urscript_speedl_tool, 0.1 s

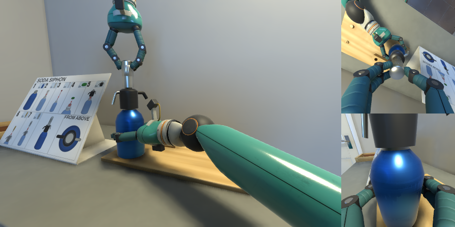R -126 117 407, -77 17 61, 62 -1 78, 69, tips 0 -44 145, 12 42 146, -12 43 146. L -124 -81 403, -1 100 -1, -99 -1 -10, 21, tips 0 19 145, 12 -19 146, -12 -19 147. Base. Head 23 8. Camera 196, 0 15 99, 100 0 0

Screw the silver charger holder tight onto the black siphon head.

speedl(in_tool([0.000, 0.000, 0.000, 0.00, 0.00, 0.00]), a=5) # right
rq_move(145) # right
set_thumb([0.000, 0.000, 0.000]) # right
set_index([0.000, 0.000, 0.000]) # right
set_middle([0.000, 0.000, 0.000]) # right
speedl(in_tool([-0.004, 0.002, 0.004, 0.03, -0.03, 2.10]), a=5) # left
rq_move(245) # left
set_thumb([0.000, 0.000, 0.000]) # left
set_index([0.000, 0.000, 0.000]) # left
set_middle([0.000, 0.000, 0.000]) # left
set_base([0.000, 0.000, 0.00])
set_head([0.00, 0.00])
